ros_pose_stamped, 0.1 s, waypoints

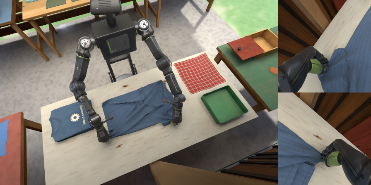R 645 -319 27, 0 0 -100, 100 -2 0, 0, tips 15 39 124, 22 52 126, 3 51 125, -12 48 122, -28 50 109. L 714 198 24, 9 -4 -100, -86 50 -10, 0, tips 15 -39 124, 23 -51 126, 3 -51 125, -13 -48 122, -28 -50 110. Base. Camera 886 -105 1138, -42 12 -90, 36 93 -4
right_pose: {position: {x: 0.6451, y: -0.3191, z: 0.0269}, orientation: {x: -0.714, y: -0.700, z: -0.002, w: 0.002}}
right_gripper: {position: 0.0000}
right_thumb: {thumb_x: 0.0153, thumb_y: 0.0386, thumb_z: 0.1243}
right_index: {index_x: 0.0217, index_y: 0.0522, index_z: 0.1260}
right_middle: {middle_x: 0.0031, middle_y: 0.0513, middle_z: 0.1251}
right_ring: {ring_x: -0.0124, ring_y: 0.0476, ring_z: 0.1219}
right_little: {little_x: -0.0280, little_y: 0.0497, little_z: 0.1093}
left_pose: {position: {x: 0.7141, y: 0.1985, z: 0.0241}, orientation: {x: -0.501, y: 0.864, z: -0.039, w: 0.029}}
left_gripper: {position: 0.0000}
left_thumb: {thumb_x: 0.0147, thumb_y: -0.0390, thumb_z: 0.1243}
left_index: {index_x: 0.0233, index_y: -0.0507, index_z: 0.1259}
left_middle: {middle_x: 0.0033, middle_y: -0.0514, middle_z: 0.1253}
left_ring: {ring_x: -0.0127, ring_y: -0.0482, ring_z: 0.1218}
left_little: {little_x: -0.0280, little_y: -0.0500, little_z: 0.1095}
base: {forward: 0.0000, left: 0.0000, turn_left: 0.000}

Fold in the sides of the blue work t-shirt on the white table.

right_pose: {position: {x: 0.6450, y: -0.3192, z: 0.0274}, orientation: {x: -0.709, y: -0.705, z: 0.000, w: -0.001}}
right_gripper: {position: 0.0384}
right_thumb: {thumb_x: 0.0151, thumb_y: 0.0168, thumb_z: 0.1245}
right_index: {index_x: 0.0219, index_y: 0.0748, index_z: 0.1258}
right_middle: {middle_x: 0.0044, middle_y: 0.0720, middle_z: 0.1248}
right_ring: {ring_x: -0.0130, ring_y: 0.0774, ring_z: 0.1235}
right_little: {little_x: -0.0279, little_y: 0.0756, little_z: 0.1091}
left_pose: {position: {x: 0.7143, y: 0.1988, z: 0.0251}, orientation: {x: -0.507, y: 0.860, z: -0.039, w: 0.028}}
left_gripper: {position: 0.0374}
left_thumb: {thumb_x: 0.0154, thumb_y: -0.0173, thumb_z: 0.1245}
left_index: {index_x: 0.0220, index_y: -0.0740, index_z: 0.1256}
left_middle: {middle_x: 0.0041, middle_y: -0.0755, middle_z: 0.1250}
left_ring: {ring_x: -0.0132, ring_y: -0.0747, ring_z: 0.1223}
left_little: {little_x: -0.0289, little_y: -0.0742, little_z: 0.1102}
base: {forward: -0.0004, left: 0.0000, turn_left: 0.000}
